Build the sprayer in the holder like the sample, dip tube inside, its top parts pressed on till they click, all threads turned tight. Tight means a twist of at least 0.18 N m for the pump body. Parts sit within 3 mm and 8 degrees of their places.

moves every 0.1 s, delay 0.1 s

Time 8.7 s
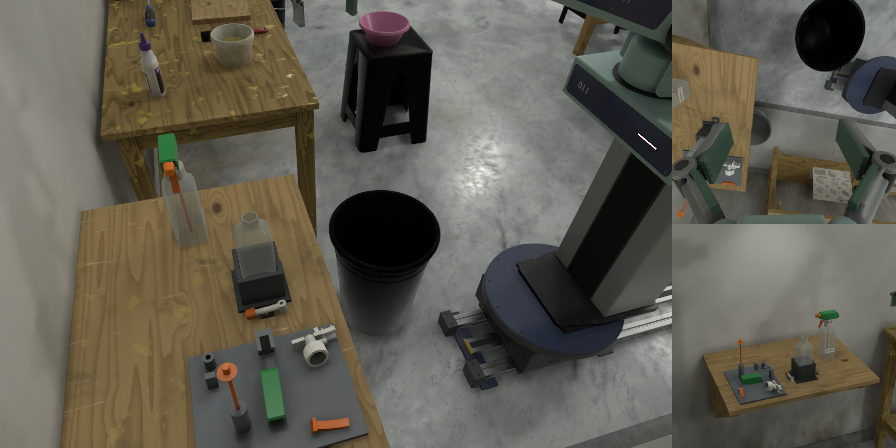C546 R497600480499600500588501547096e521551481

hold
R499501495500499501500
R498503487501496503500
R496506472502492506500
R495510455503487509500
R493513441503483511500
R491515431504481513497
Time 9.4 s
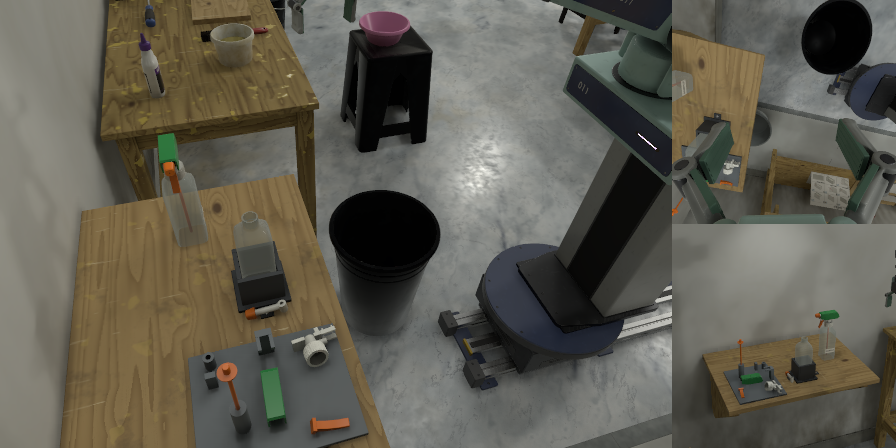C546 R495601471493600502583505555096e524553470

R490516426504479514500
R490516423504479515487
R490516422504478516500
R490516422504478516493
R490517422504478516500
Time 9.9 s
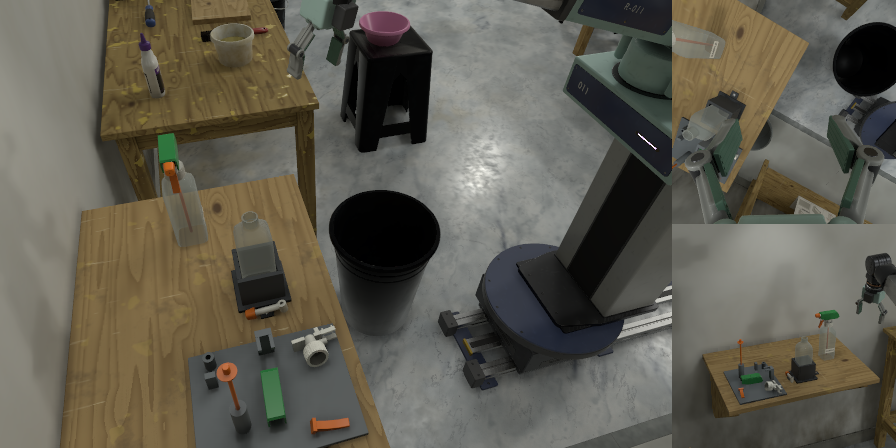C546 R491608443474596503563515576080e530560445

R490517422504478515491
R490517422503478515500
R490517422503478515492
R490516422503478516500
R490516423504478516492
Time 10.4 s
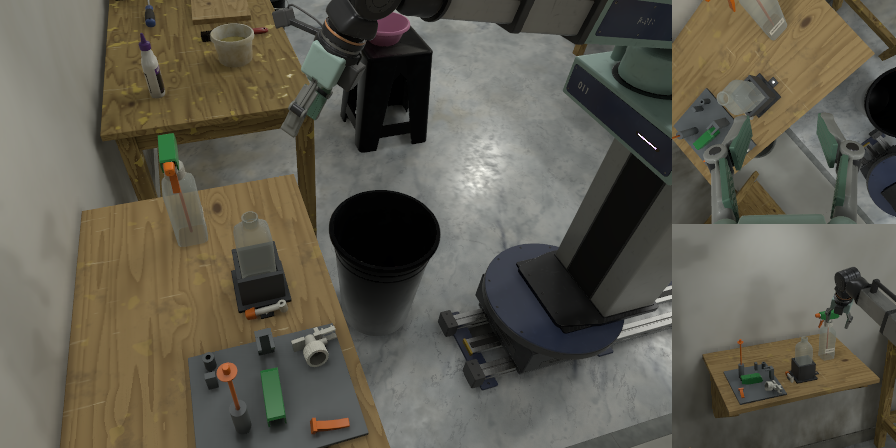C546 R487614413455589498535520591059e535570423

R490516422504478516500
R490517422504478515491
R489517422504478515500
R489517422504478515500
R489517422504478515500
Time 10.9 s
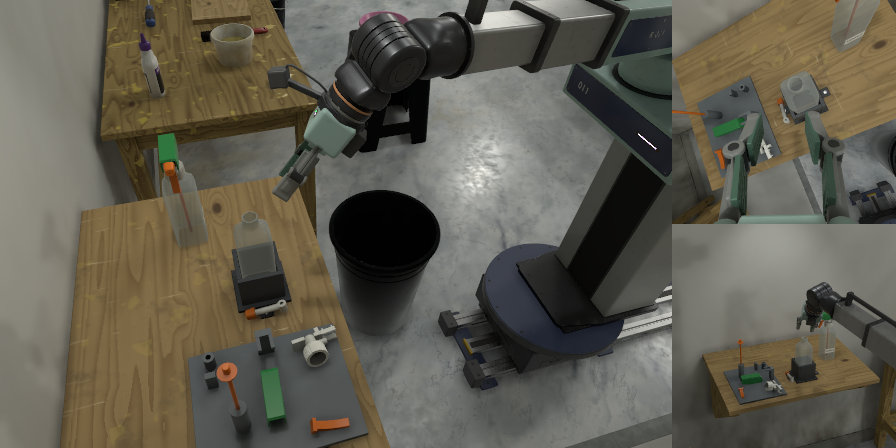C546 R482621384440579488504518598042e538580402

R489517422504478516500
R489518423504478516500
R489518422504478516497
R488519425504478515500
R487519427504479514497
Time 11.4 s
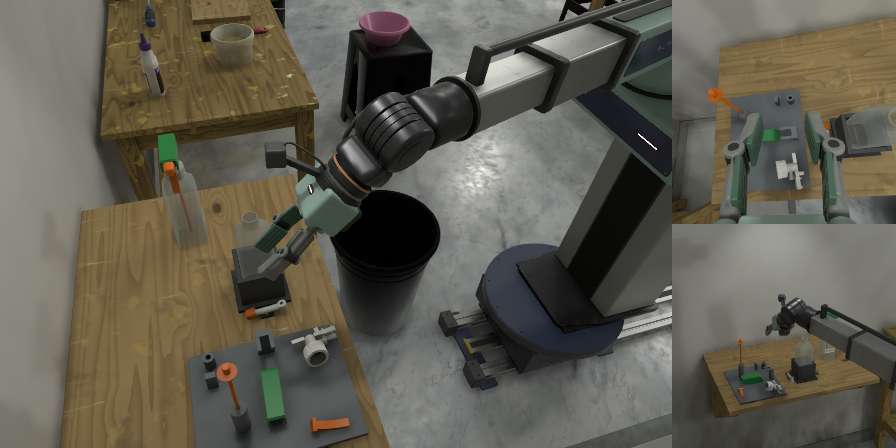C546 R477627354430567473472509596042e536592383

R488517438503482512500
R489514451502486510500
R492510469501490507500
R496505483
hold
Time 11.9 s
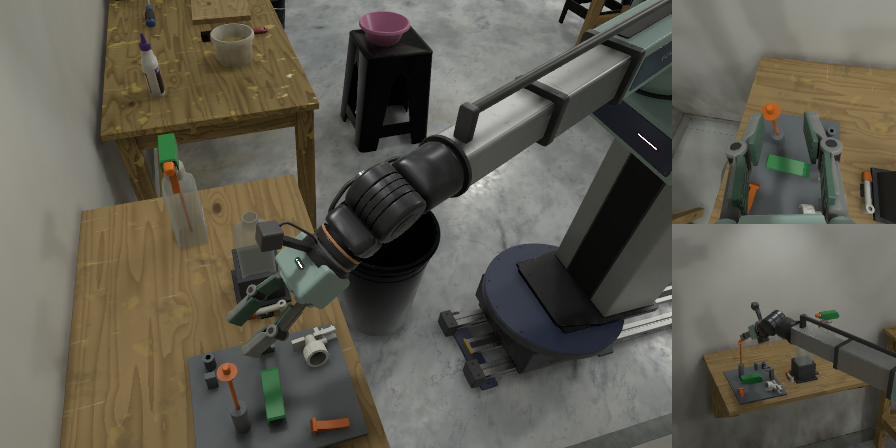C546 R473633334428558461453500588039e533600372

hold
hold
hold
R498501497500500499496
R496503494500500499481
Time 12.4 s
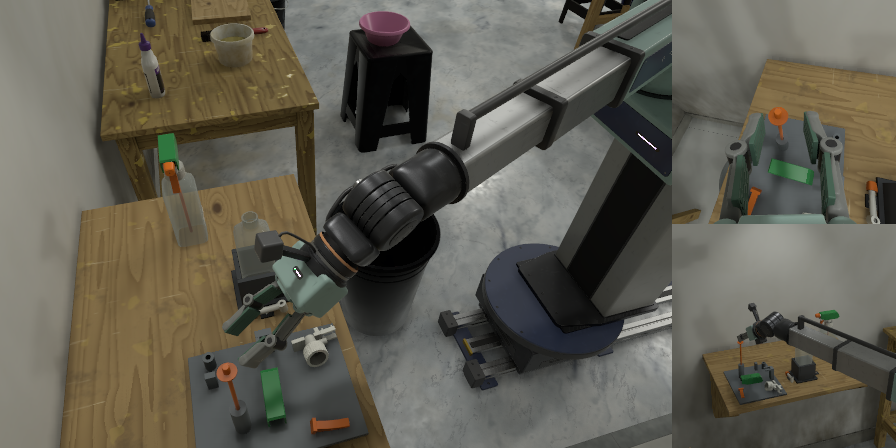C546 R473633332428557460451500587039e533601371

R492506489
R488510486
R486511486
R486511489
R490508493
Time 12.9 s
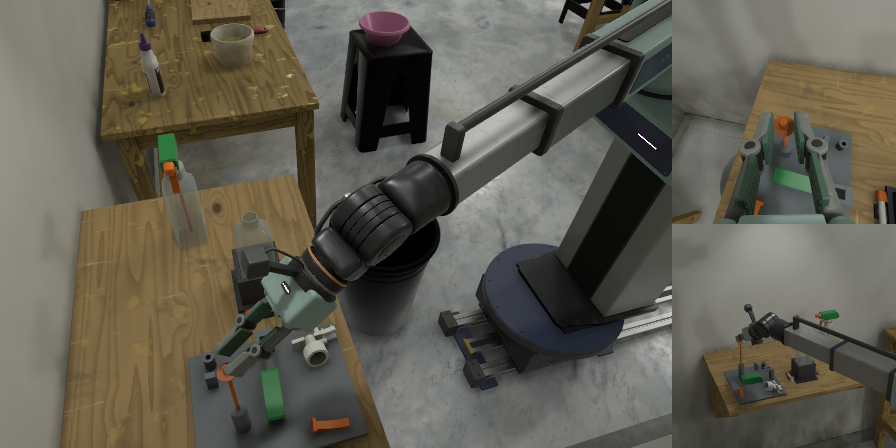C546 R469637328429558460451500587020e528603367

R494506496
hold
hold
hold
R500500500500500500487
hold
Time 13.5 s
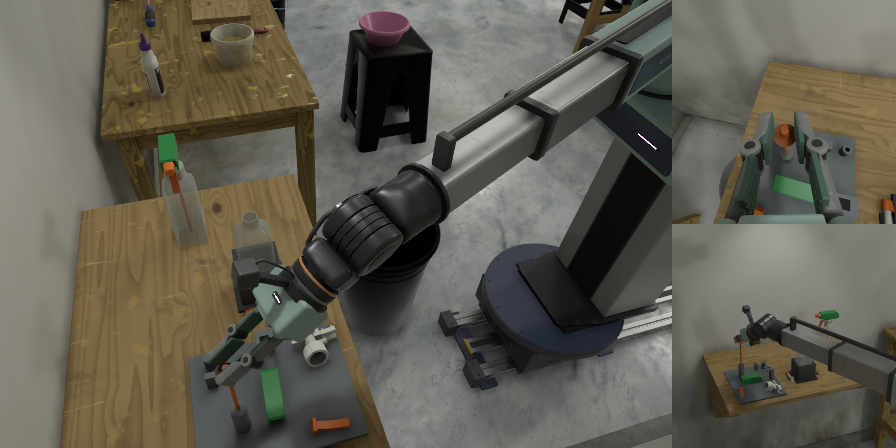C546 R467638327429558460451500587020e527605366

hold
hold
hold
hold
R500501500500499500497
hold
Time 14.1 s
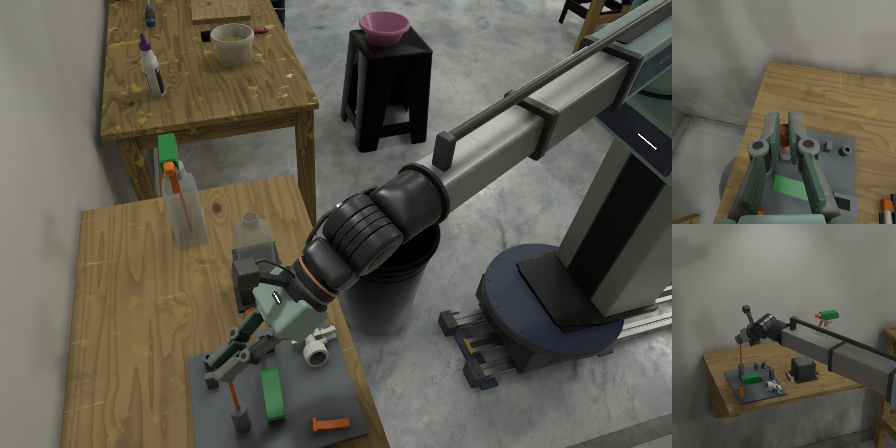C546 R467638327429558460451500587008e527605366

hold
R500501500500500500500
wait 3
R500494500
R500486500
R500470500
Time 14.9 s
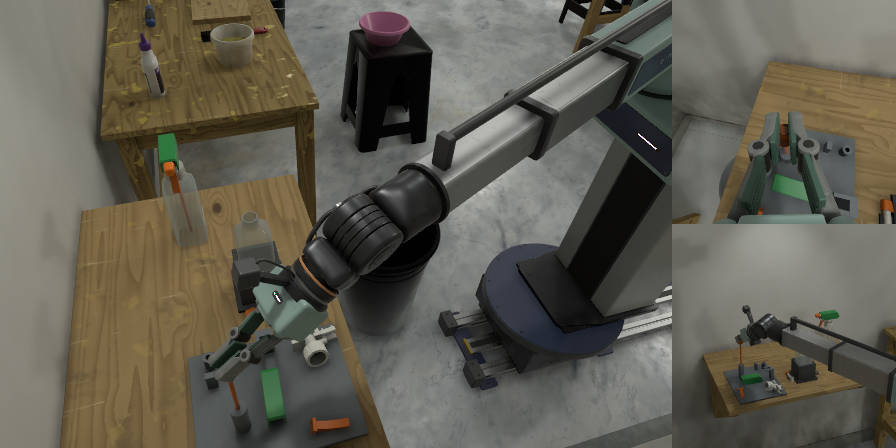C546 R467637327429558460451500587008e527604366

R500456500
R500445502
R500441505500501500500
R499442516500502500500
R499446530500503500500
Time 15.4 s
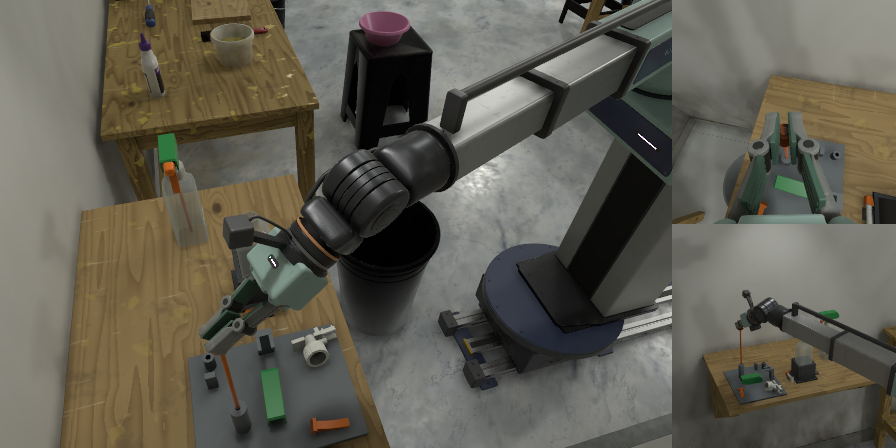C546 R467618328429558460451500587008e527587367

R499452546500505500500
R499456558500506500500
R499459566500507500500
R500462569500507500500
R499463571500507500500
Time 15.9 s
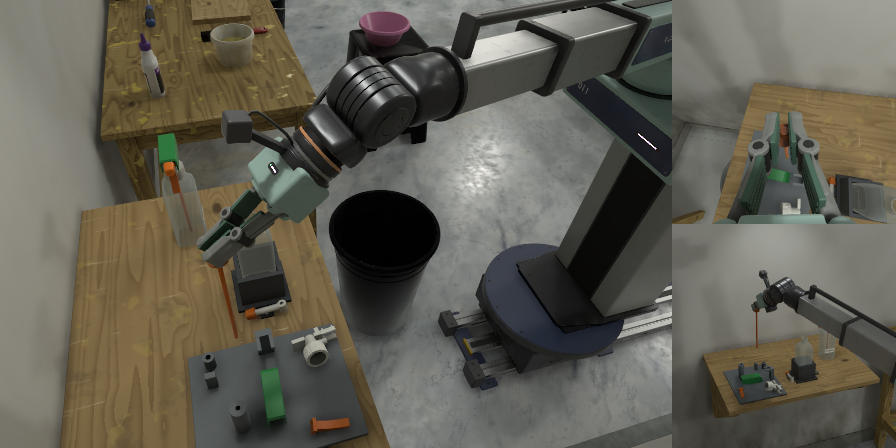C546 R467600349426558465458500591008e529572384

R500466572500507500500
R499468573500507500500
R499473573500507500500
R499481571500507500500
R499492567500507500500
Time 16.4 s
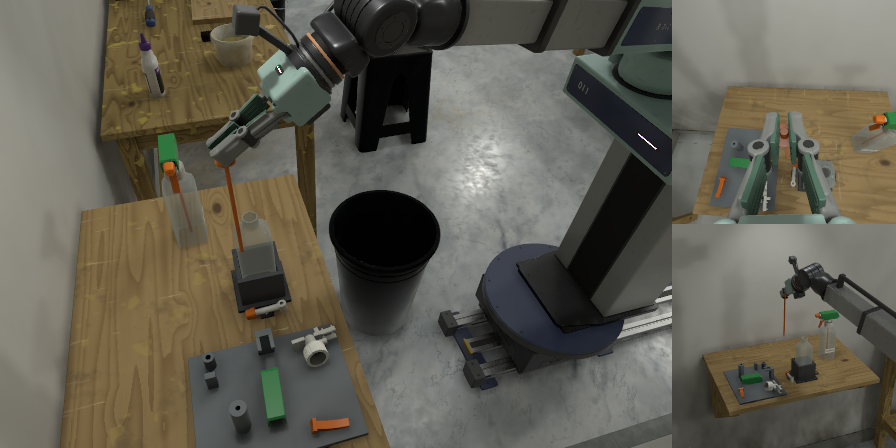C546 R467589377423558472466501594008e532562405

R500502553500506500500
R500508538500505500500
R500508521
hold
hold
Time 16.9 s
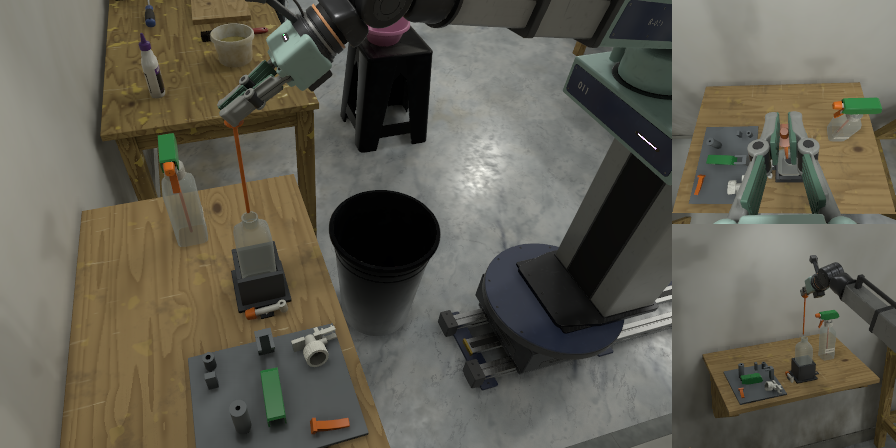C546 R467590391422558476472501596008e533563416

hold
hold
R499504500
R499508501
R499518501
R499529501
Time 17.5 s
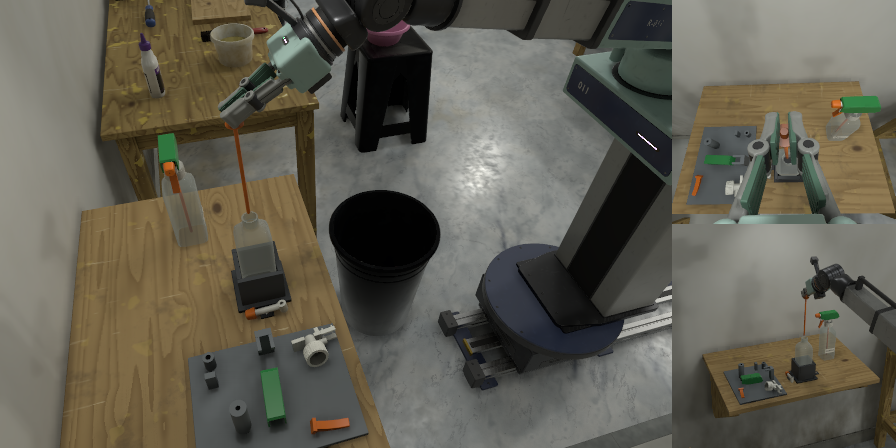C546 R467592392422558477472501596008e533565416

R499542501
R499553501501500499500
R500560501
R500564501
R500564500500500500500
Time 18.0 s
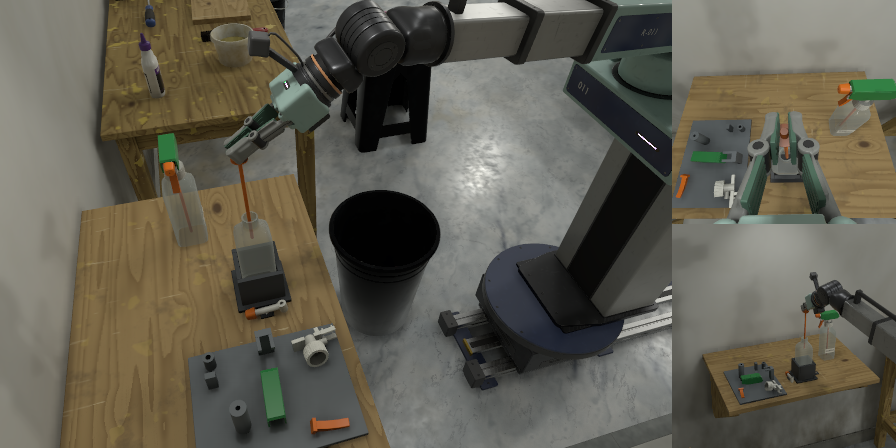C546 R467611392422559477472500596008e533581417

R500559500
R501548500
R501535500
R501521500
hold
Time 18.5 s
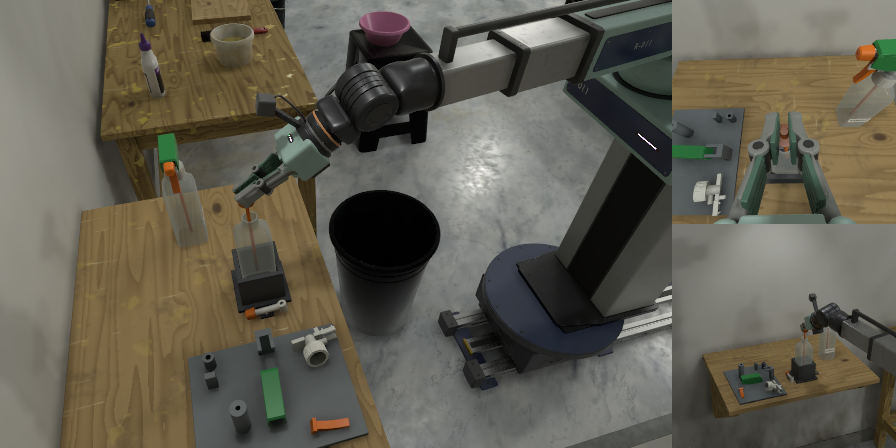C546 R467629392422558477472500596008e533597417

hold
hold
hold
R500503500
R500507500
R500512500
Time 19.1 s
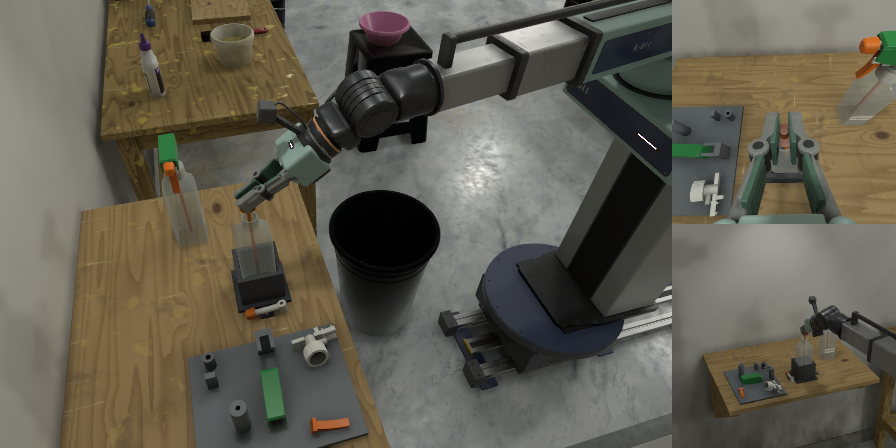C546 R467631392422558477472500596008e533598417

R501514500
R501513500
R501511500
hold
R500504500500500500522
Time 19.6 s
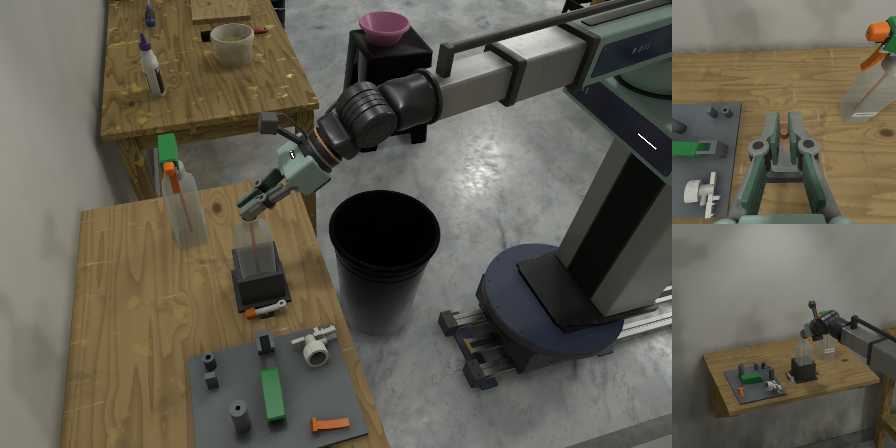C546 R467635392422558477472500596008e534602417

hold
hold
hold
hold
hold
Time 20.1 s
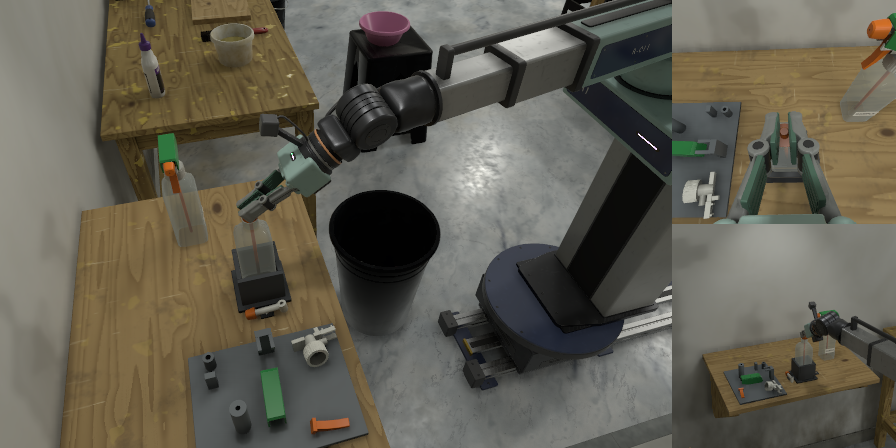C546 R467636392422558477472500596008e534602417

hold
hold
hold
R500499500
hold
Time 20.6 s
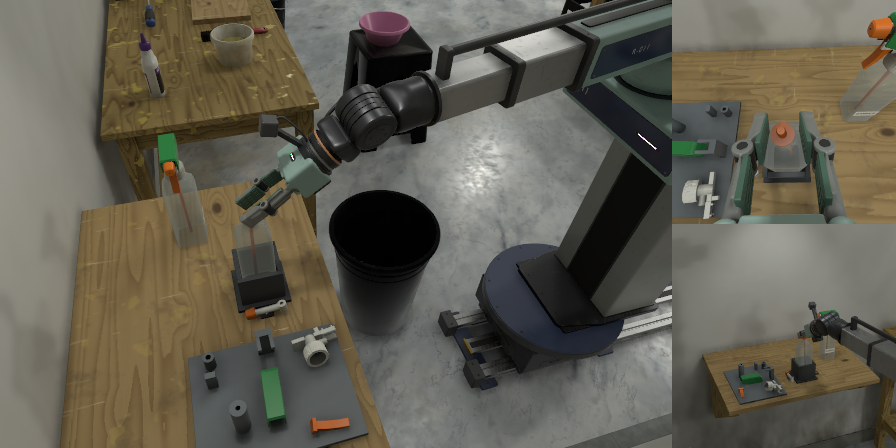C546 R467636392422558477472500596030e534602417

hold
hold
hold
hold
hold
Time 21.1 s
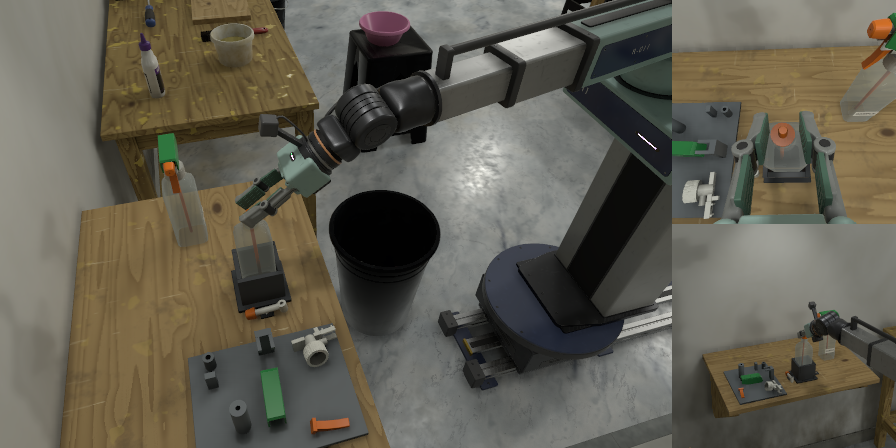C546 R467636392422558477472500596030e534602417

R504495501
R509491502500500499508
R516486501499502497500
R521486497498506495513
R521491490496510491500
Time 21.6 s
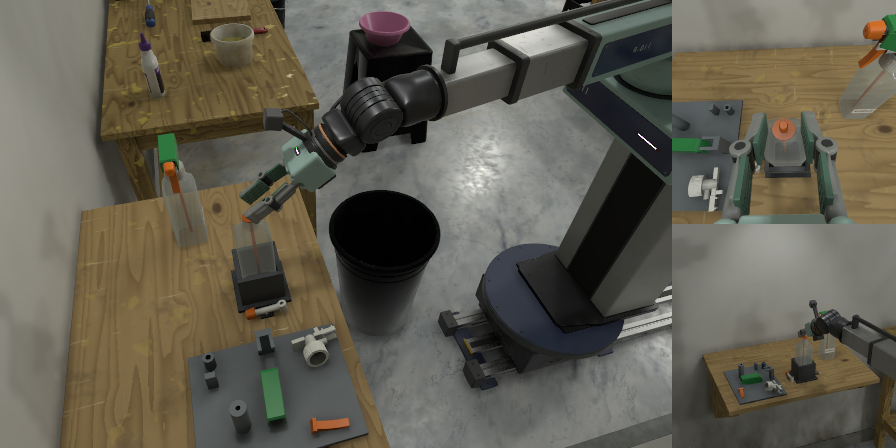C546 R471632392423560478474502596043e537599417

R519498483494514487505
R515505479493517485500
R513510476492519483503
R512513475492520483500
R512514475492520482505
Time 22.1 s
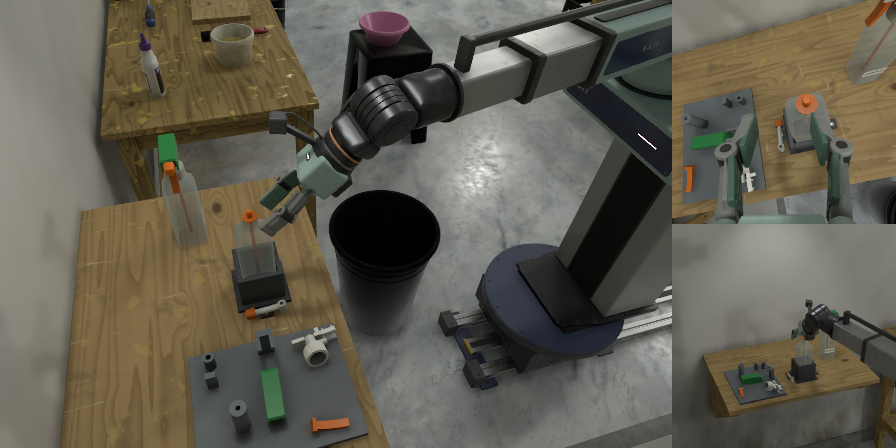C546 R477634385432572487496514599052e537594405

R512515475493520482500
R512515475492519482500
R512516475492519482500
R512517476492519482500
R512519477492520482500
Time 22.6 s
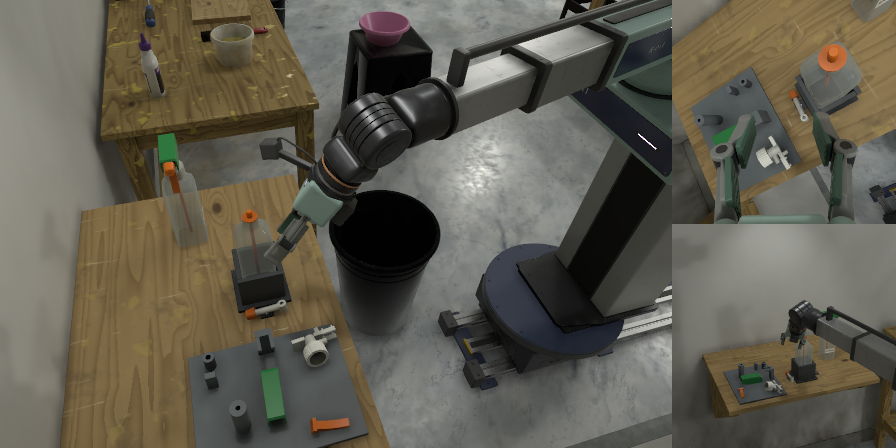C546 R481640375448585494525522594057e532592393

R512520477492520482500
R511521478492520482500
R511521478492519482500
R510522479492519482500
R510523480492519482500
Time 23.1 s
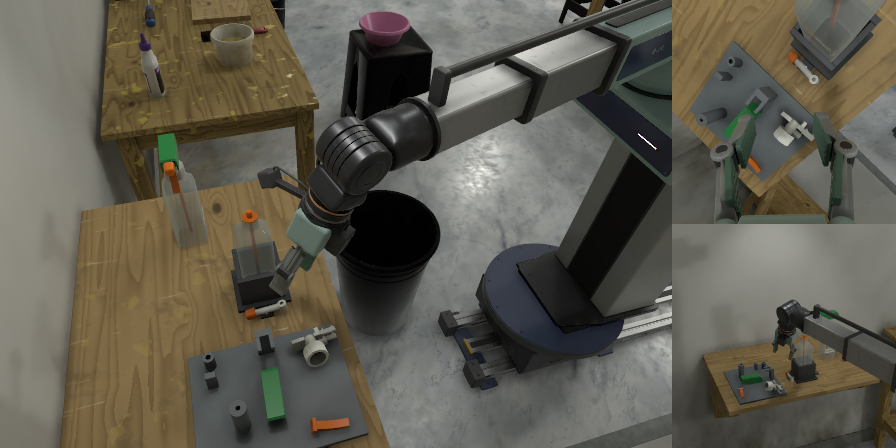C546 R486648367468595496554522581057e524595384

R510524482492520482500
R510525483492520482500
R509526484492520482500
R508526484492519482500
R508527485492519482500
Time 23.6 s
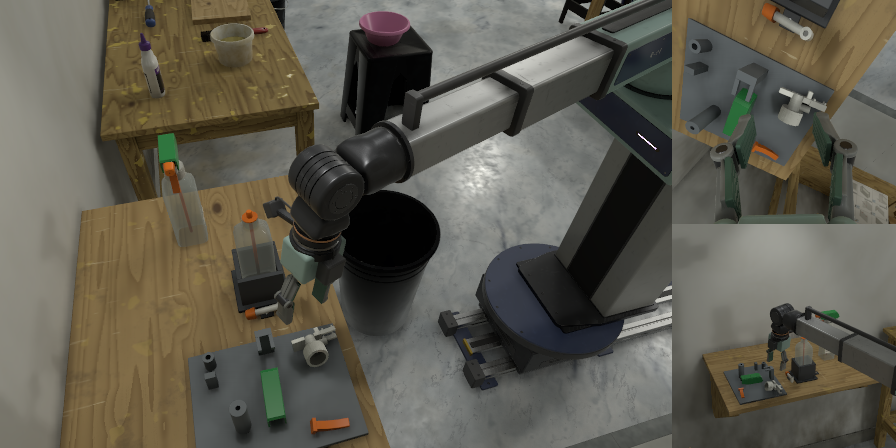C546 R489657360489599491577514562057e516601380

R507528486492519482500
R507527488493519482500
R506526490493518484500
R505522493494515486500
R503516495495511490500
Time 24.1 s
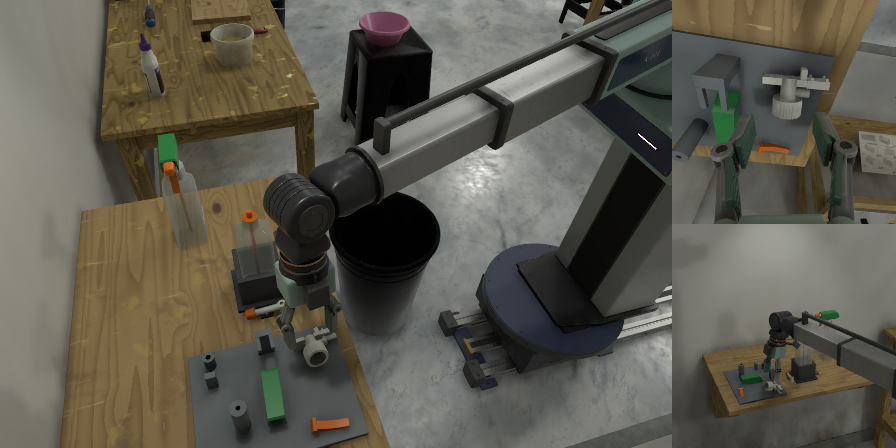C546 R492667355507598481592501540057e508610380

R502509497497507494500
R501505498
hold
hold
hold
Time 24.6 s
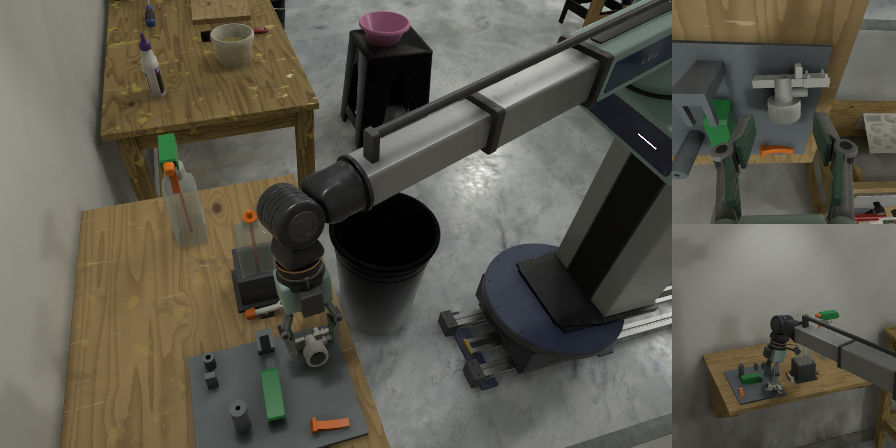C546 R492670355511597478594497535057e506613381

R500503499
R501506498500500499494
R502512497
R503516497
R503518497500500499500
R502517497
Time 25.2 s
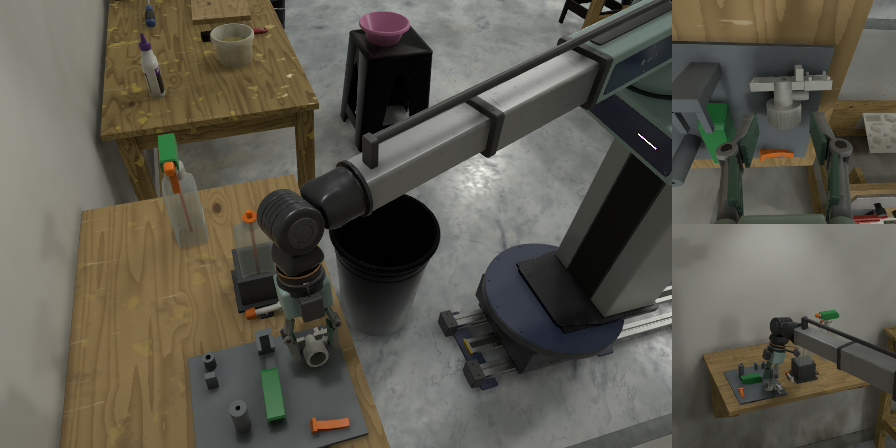C546 R493673354512597478594496535051e507617380

R502514497
hold
R501505499
hold
R500501500500500500460
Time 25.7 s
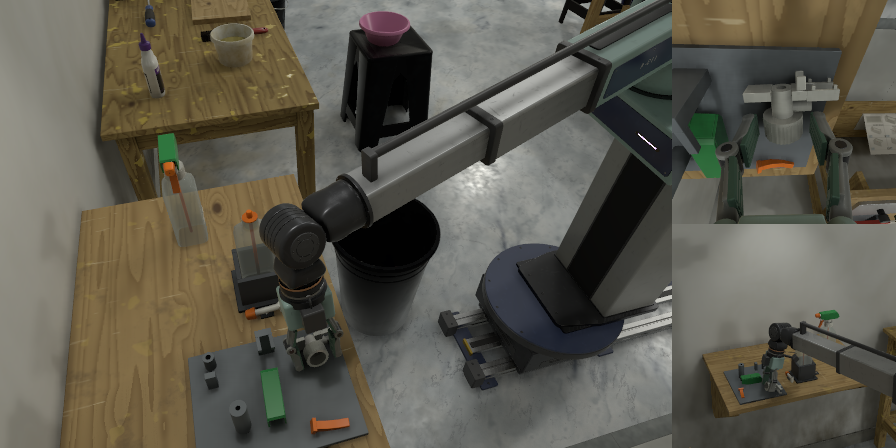C546 R493678353513597478594495535051e507620379

R500501500500499500460
R500500500500499500460
R500500500500500500460
R500500500500500500490
R500500500500500500490
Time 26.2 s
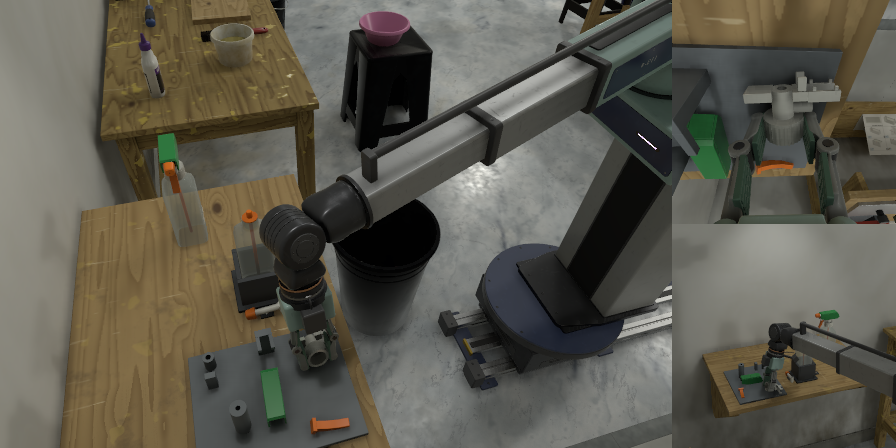C546 R493678353513597478594495535034e507620379

R500500500500500500490
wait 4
R500494500
R500488500500501499500
R500479500499505498500
R499474501497509496500
R499474501496515494500
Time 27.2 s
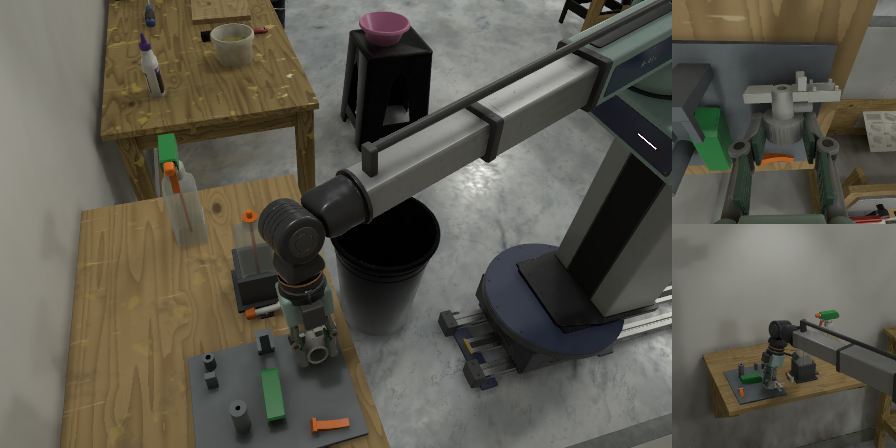C546 R493673353514596477595494532034e506616380

R498475502494519493500
R499478502494522491500
R498480502493524490500
R498481503493524489500
R497481504493524489500
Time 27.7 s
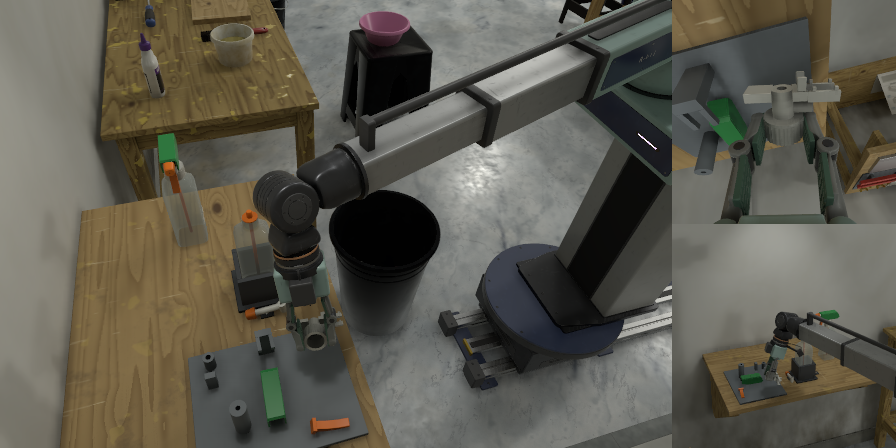C546 R493664354516592465599485505034e505611387

R497481504493524489500
R496482505494524488500
R496482506494523488500
R495483507494523487500
R495483507493523487500
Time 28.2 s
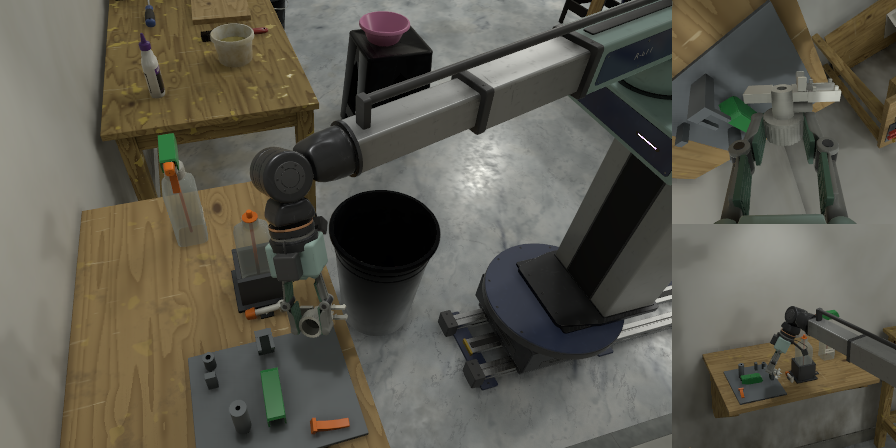C546 R491657356517586452592469477034e503607395

R495483507493523486500
R494484508493522486500
R495484508494522485500
R495484508494521485500
R494484509494521485500
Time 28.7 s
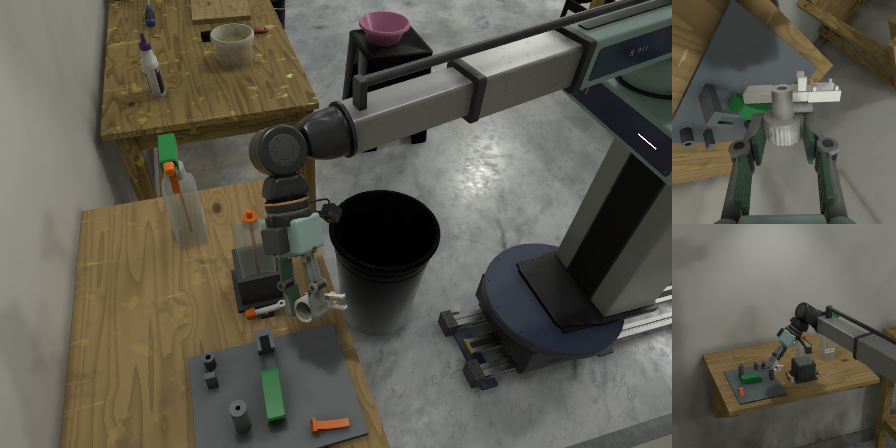C546 R489651359516578440574450455034e502606404

R493485510493521485500
R493485510493521484500
R493486510493521483500
R493486510493520483500
R493486510493520483500
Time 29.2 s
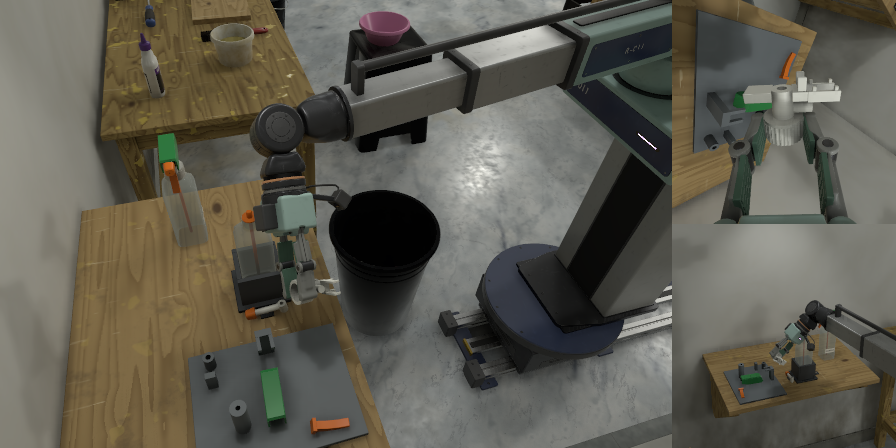C546 R487645362514569429547433443034e502605413

R493486510493520483500
R493486511493519482500
R493487512493519482500
R493487511493518481500
R492488511492518481500
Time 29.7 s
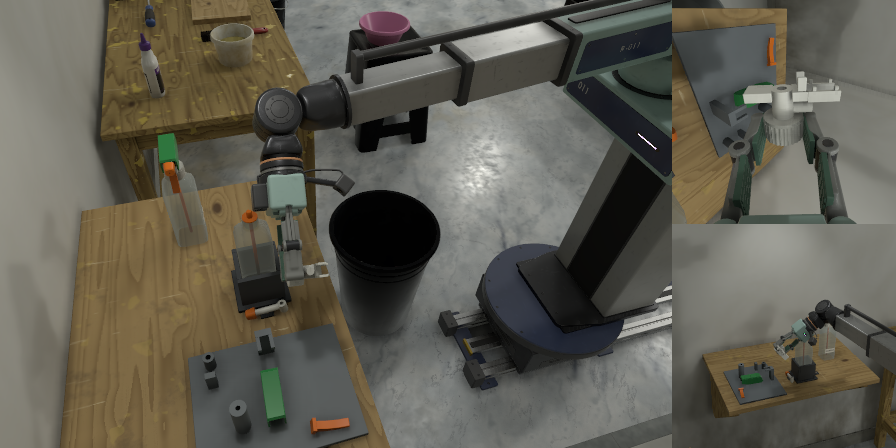C546 R484640366509559420515420442034e502606421

R492488512492518481500
R492488512492517481500
R492488512492517480500
R492488512492516480500
R491489513492516480500
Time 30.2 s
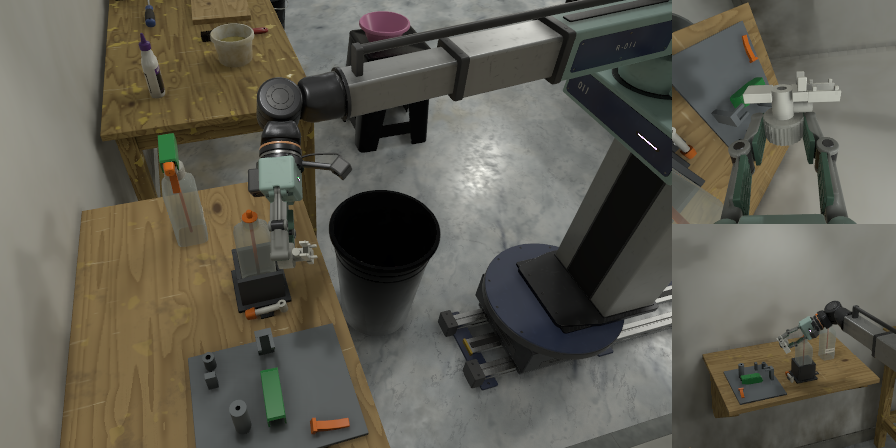C546 R481636371504549413481415452034e502607429

R491489513491516480500
R491489513491516479500
R491490513491515479500
R491490514491515479500
R491491514490514479500
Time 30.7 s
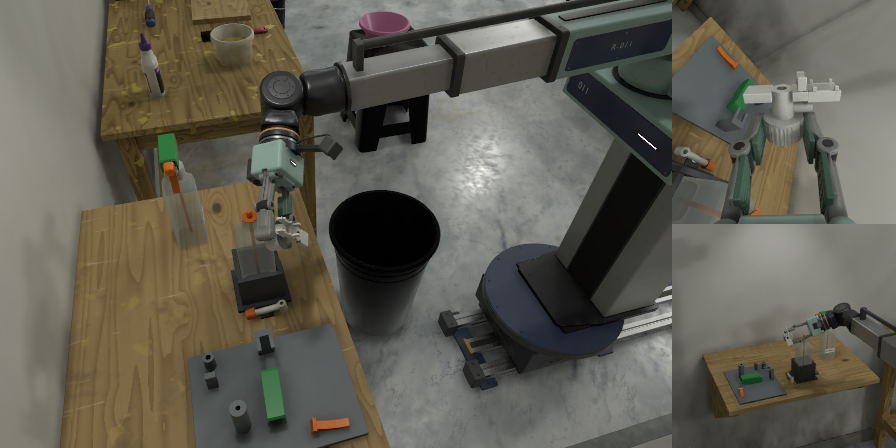C546 R478632376497538407450419469034e503609436

R491491514490514479500
R491492514489513479500
R491492514489513479500
R491493514489512479500
R491494514489512478500
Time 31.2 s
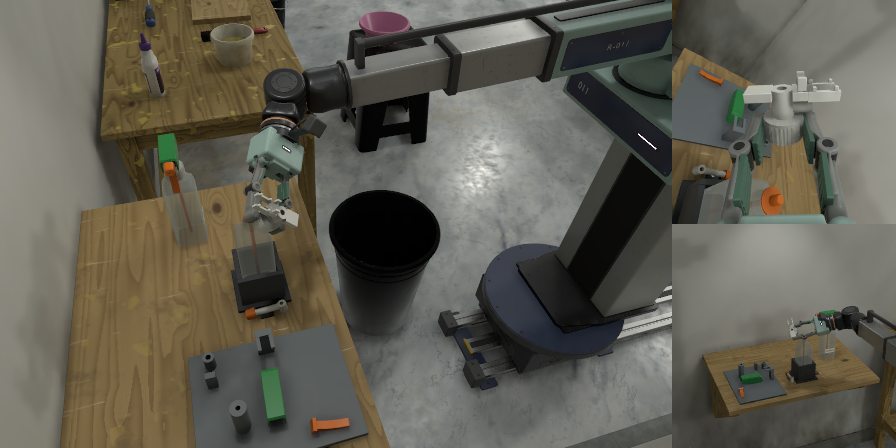C546 R474628381489526404425434490034e504612443

R490495515489512478500
R490496515489511478500
R490496516488511478500
R490498515488511478500
R490501515487510478500
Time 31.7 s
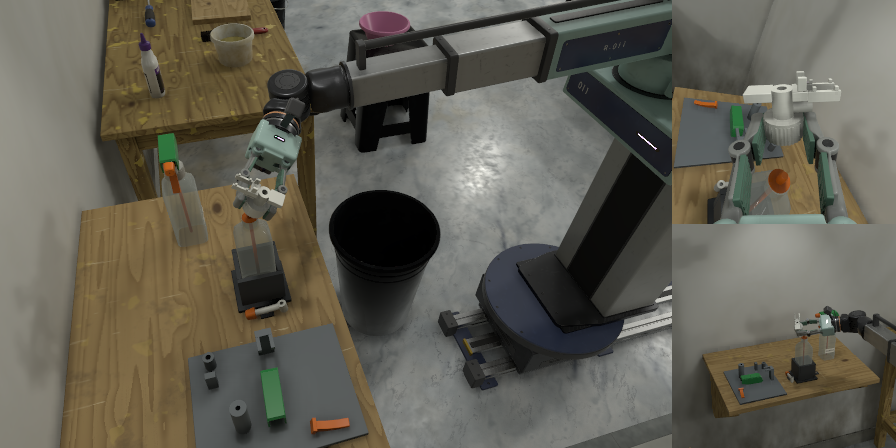C546 R471627387481515403410459511034e506616448

R491504513487510479500
R492507512487509479500
R493510510487509479500
R495511508487508480500
R496511506489507483500
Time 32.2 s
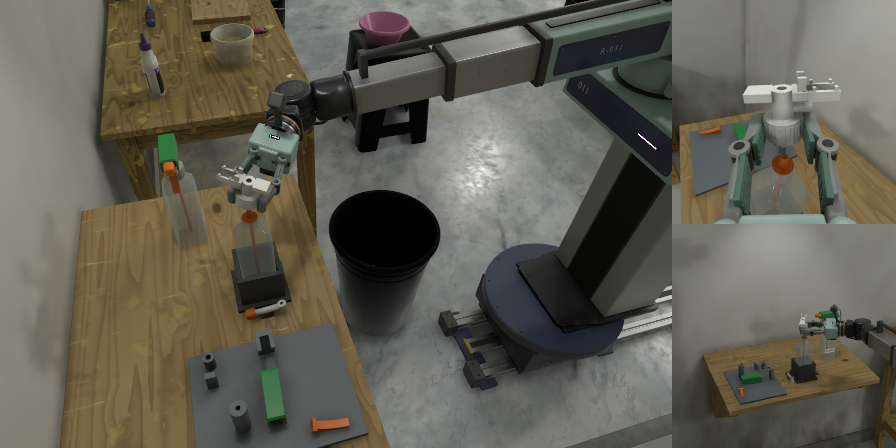C546 R468629392472505404404488527034e508623452

R497509504492505488500
hold
hold
hold
R500500500500500499500
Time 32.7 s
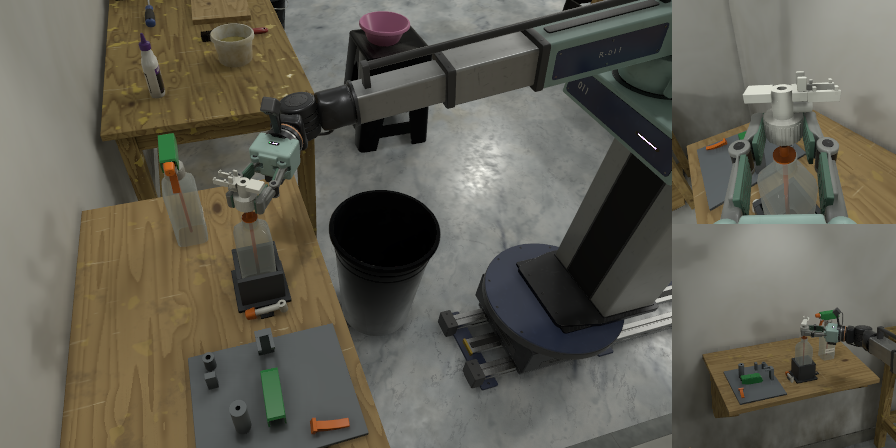C546 R467631393468501405405501532034e509627452

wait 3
R501505500
R501510500
R501517500
R500521500
R500522500
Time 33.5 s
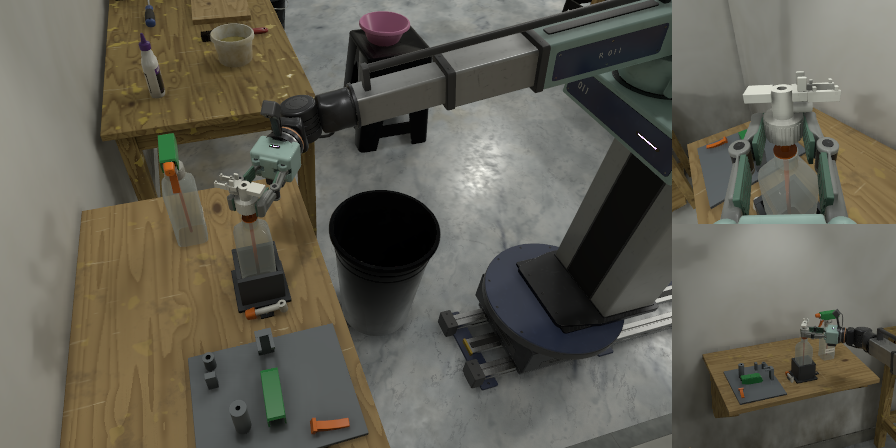C546 R467634393468502405405501532034e509630452

R500520500
R500516500
R500512500
hold
hold
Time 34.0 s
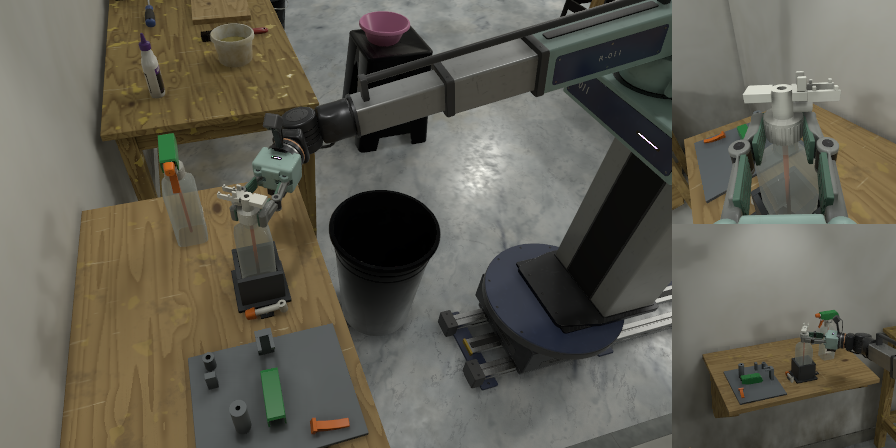C546 R467639393468501405405501532035e509635452

hold
R500503500501500500500
hold
hold
R500502499501500500515
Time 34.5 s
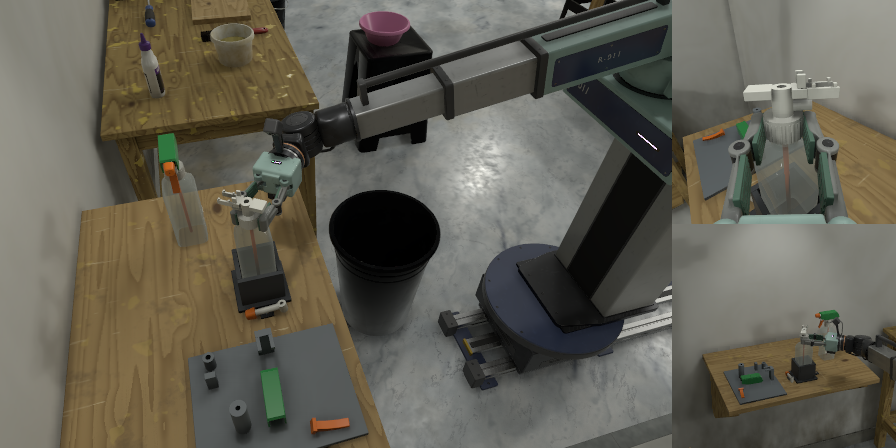C546 R467641393468500405405501532034e509636452

hold
hold
R500500500
hold
hold
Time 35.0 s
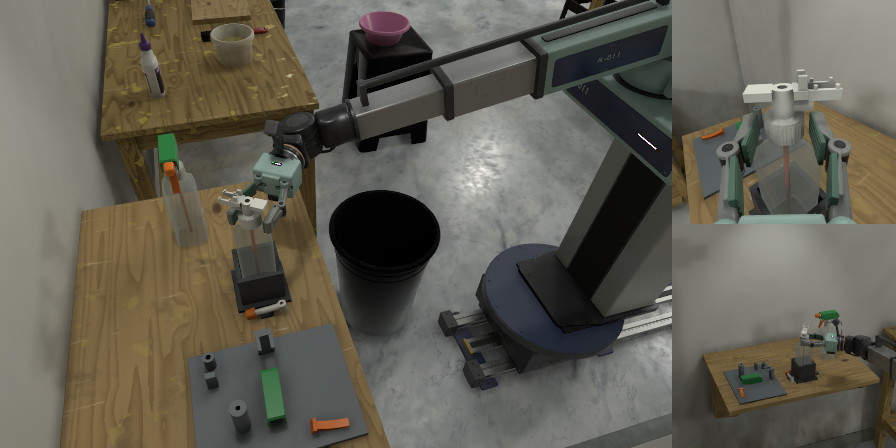C546 R467642393468501405405501532049e509636452

R502500506
R504499512
R507498521503498501500
R509495525506495503500
R509492524510491505500
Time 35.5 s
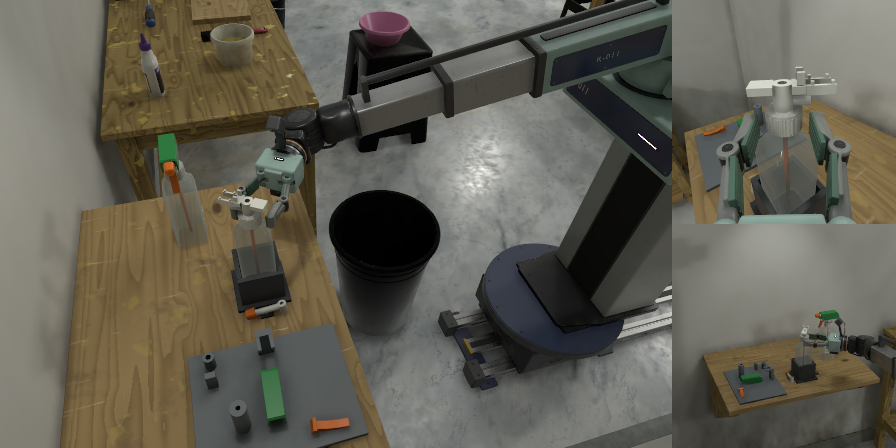C546 R469641397470503405405499530049e510635456

R507488521514488507500
R506486517517486509500
R505485513519485510500
R504484511519485510500
R504484509519484510500
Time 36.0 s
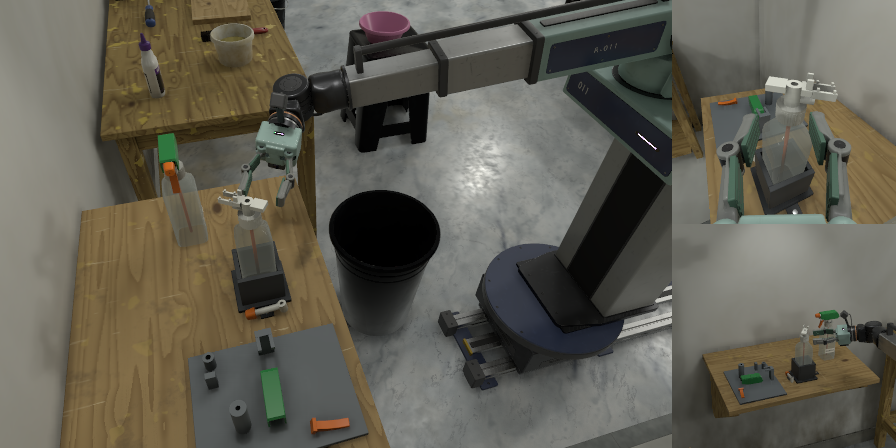C546 R472636404485521403402484512049e505621463

R503483507519484510500
R503482505519484510500
R502482504520484510500
R501481502520484510500
R500481500520484510500
